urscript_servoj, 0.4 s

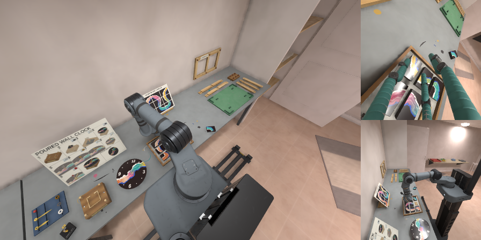R joints 16 -21 84 105 104 -57 118, 493 -238 69, -1 -76 -65, -3 -65 76, 62. Torso joints 974. Base. Head -41 52. Camera -3 121 951, 47 -41 -78, -65 -76 0
servoj([0.2741, -0.3747, 1.4656, 1.8329, 1.8210, -0.9995, 2.0606])
rq_move(131)
set_torso([0.974])
set_base([0.000, 0.000, 0.0000])
set_head([-0.7137, 0.9006])

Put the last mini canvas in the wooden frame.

servoj([0.4137, -0.3062, 1.3692, 1.9361, 1.7683, -0.9870, 2.0570])
set_base([0.000, 0.000, -0.0001])
set_head([-0.7111, 0.9011])
